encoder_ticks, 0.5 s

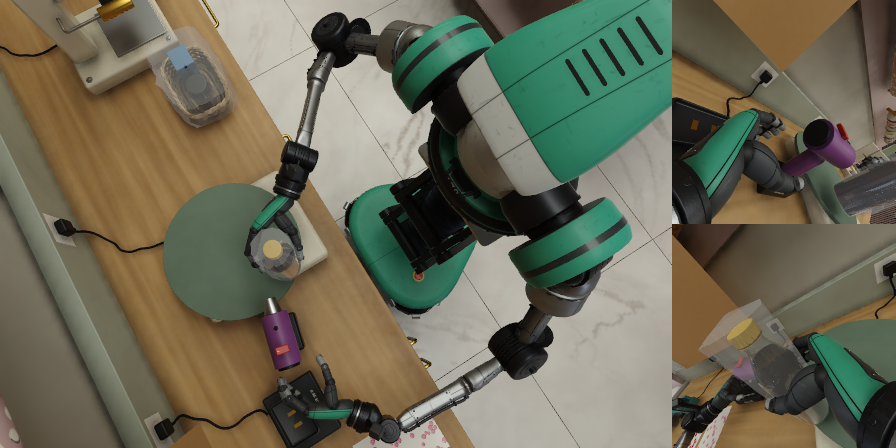R joints 23 54 -32 127 -143 32 -80, 484 -63 217, 22 91 -34, 97 -24 0, 68, tips 15 4 125, 20 85 125, 3 88 125, -13 86 122, -28 103 103. L joints 24 31 -15 75 119 -50 2, 570 161 122, -2 -100 -6, -100 2 1, 80, tips 15 1 124, 21 -94 126, 4 -94 125, -12 -95 122, -28 -96 107. Torso joints 342. Camera 439 90 1150, -10 -17 -98, -86 52 0
2306,2664,1687,3496,425,2417,1133,68,15,4,125,20,85,125,3,88,125,-13,86,122,-28,103,103,2316,2405,1882,2903,3405,1478,2072,80,15,1,124,21,-94,126,4,-94,125,-12,-95,122,-28,-96,107,342

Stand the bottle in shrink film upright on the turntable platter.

2337,2660,1730,3359,417,2410,1144,53,16,42,120,20,65,122,4,75,123,-13,79,122,-28,103,103,2315,2405,1882,2904,3406,1478,2071,80,15,0,125,21,-94,126,4,-94,125,-13,-95,122,-28,-96,107,342
